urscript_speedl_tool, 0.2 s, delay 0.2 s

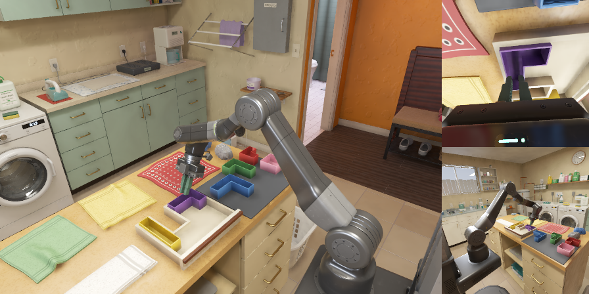R -164 729 990, -27 91 -32, 76 0 -66, 12. Camera 807, -1 48 88, 100 3 0

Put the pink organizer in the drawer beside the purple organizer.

speedl(in_tool([0.195, 0.019, -0.161, 0.82, 0.55, 0.62]), a=5)
rq_move(151)
